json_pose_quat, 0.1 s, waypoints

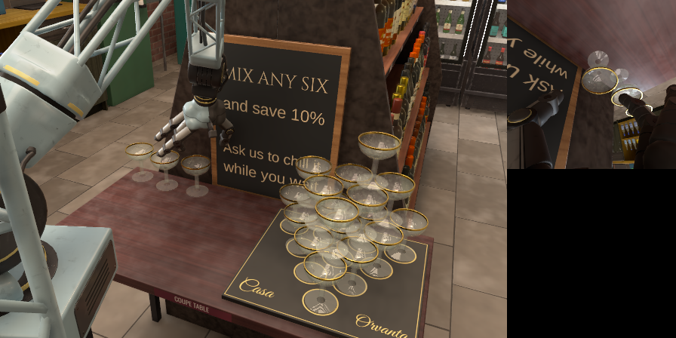R 817 -154 164, 38 13 -92, -32 95 0, 101, tips 0 -63 176, 30 125 157, 0 61 178, -30 124 157. Base. Camera -348 -346 721, 88 3 -48, 4 -100 2
{"arm": {"position": [0.817, -0.154, 0.164], "rotation": [0.202, -0.158, 0.966, 0.033], "gripper": 0.101, "thumb": [0.000, -0.063, 0.176], "index": [0.030, 0.125, 0.157], "middle": [0.000, 0.061, 0.178], "ring": [-0.030, 0.124, 0.157]}, "base": [0.000, 0.000, 0.000]}

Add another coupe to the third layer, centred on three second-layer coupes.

{"arm": {"position": [0.832, -0.129, 0.144], "rotation": [0.201, -0.158, 0.966, 0.032]}, "base": [0.001, 0.000, -0.001]}
